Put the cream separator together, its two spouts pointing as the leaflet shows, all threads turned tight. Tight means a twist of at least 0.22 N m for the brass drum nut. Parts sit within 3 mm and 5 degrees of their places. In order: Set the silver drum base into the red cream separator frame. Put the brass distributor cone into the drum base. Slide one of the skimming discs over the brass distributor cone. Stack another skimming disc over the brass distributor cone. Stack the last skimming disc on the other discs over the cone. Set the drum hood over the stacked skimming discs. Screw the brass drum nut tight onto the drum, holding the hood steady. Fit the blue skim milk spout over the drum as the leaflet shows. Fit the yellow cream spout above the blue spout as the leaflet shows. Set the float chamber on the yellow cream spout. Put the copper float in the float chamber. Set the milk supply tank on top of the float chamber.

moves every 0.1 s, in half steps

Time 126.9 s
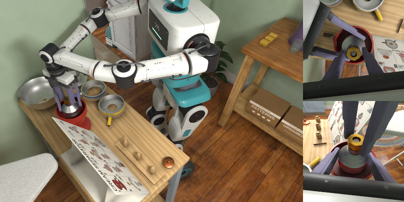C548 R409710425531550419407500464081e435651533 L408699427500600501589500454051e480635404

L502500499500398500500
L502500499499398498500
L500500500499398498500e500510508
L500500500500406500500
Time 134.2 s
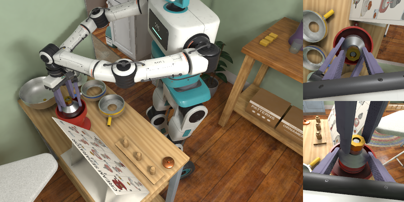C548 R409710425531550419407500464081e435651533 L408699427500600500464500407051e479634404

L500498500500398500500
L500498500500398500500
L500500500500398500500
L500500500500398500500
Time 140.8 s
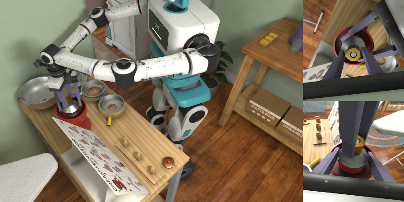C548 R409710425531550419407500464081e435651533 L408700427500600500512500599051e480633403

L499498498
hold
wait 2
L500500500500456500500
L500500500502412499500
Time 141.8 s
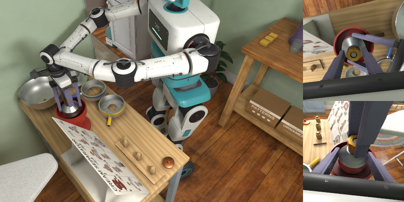C548 R409710425531550419407500464081e435651533 L408700427500600500435500576051e480633403

L500498500500398500500
L500498500500398500500e499506502
L500500500500398500500
L500502500500400500500
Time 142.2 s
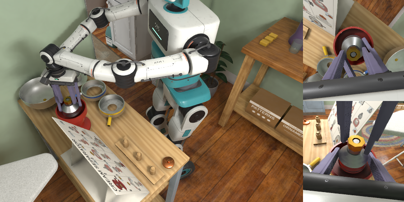C548 R409710425531550419407500464081e434651533 L408700427500600500400500498051e480634404

L500500500502400499500
L501498502502398499500
L500498500500398500500
L500500500498398501500
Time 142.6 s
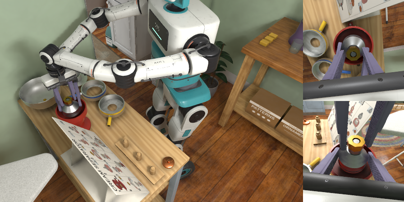C548 R409710425531550419407500464081e434651533 L408699427500600500431500428051e480634404

L500500500500398500500
L500500500500400500500
L500500500500398500500
L500500500500398500500
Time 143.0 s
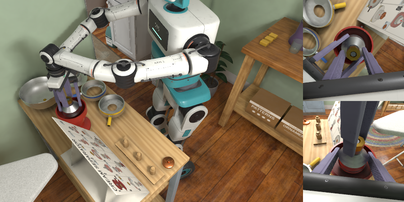C548 R409710425531550419407500464081e434651533 L408699427500600500502500400051e480634404

L499498498500398500500
L500498500500406500500
L500500500500442500500
hold
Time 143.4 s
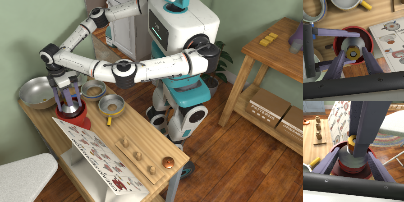C548 R409710425531550419407500464081e434651533 L408699427500600500562500421051e480634404

hold
hold
L501500502500500500460
L501500502500500500460
L500500500500500500460
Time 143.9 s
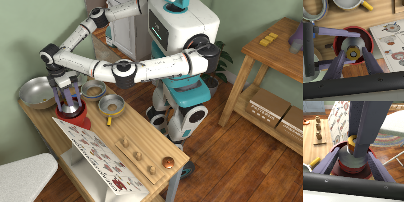C548 R409710425531550419407500464081e434651533 L408699427500600500562500422043e480634404

L500500500500500500460
L500500500500500500490
L500500500500500500490
L500500500500500500490
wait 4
L500500500500542500500
L500502500500584500500
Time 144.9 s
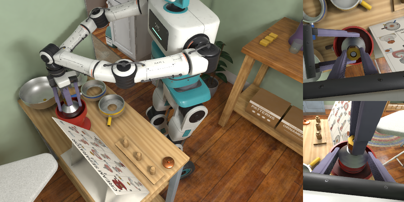C548 R409710425531550419407500464081e434651533 L408699427500600500551500414037e480634404

L500502500500596500500
L500502500500598500500
L500504500500598500500
L500504500500598500500
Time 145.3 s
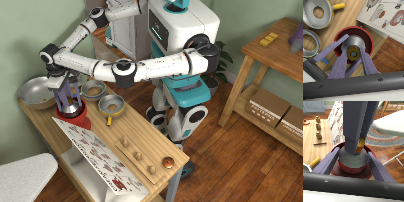C548 R409710425531550419407500464081e434651533 L408699427500600500488500401037e479634404

L500506500500598500500
L500506500500598500500
L500506500500598500500
L500506500500598500500
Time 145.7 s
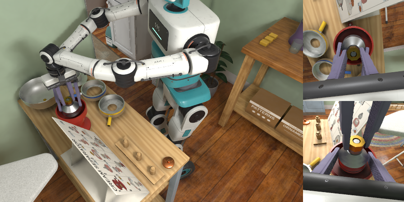C548 R409710425531550419407500464081e435651533 L408699427500600500418500443037e479633404

L499506498500596500500
L499506498500596500500
L499506498500598500500
L500506500500596500500
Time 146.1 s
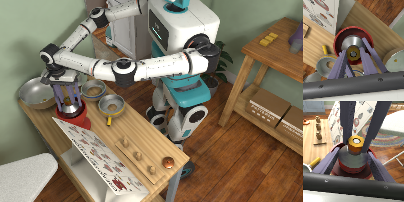C548 R409710425531550419407500464081e435651533 L408699427500600500401500515037e479633404

L500506500500580500500
L500506500500560500500
L499506498500542500500
L500506500500532500500
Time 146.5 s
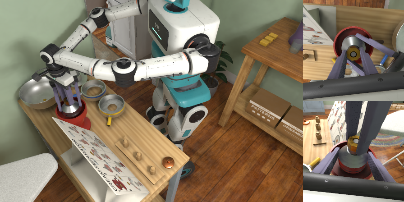C548 R409710425530550419406500465081e434651534 L408699427500600500419500559037e479633404

L500506500500520500500
hold
hold
R500500500500496500519 L500506500500502500513
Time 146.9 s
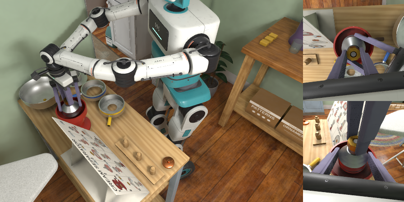C548 R409710425530550419406500465081e434651534 L408699427500600500424500565037e479633404

hold
hold
hold
hold
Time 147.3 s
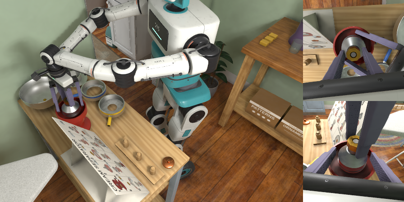C548 R409710425531550419407500464100e434651533 L408700427500600500424500565050e479633404

hold
R500500500
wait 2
R493490519 L502474499
R485478537 L506450500
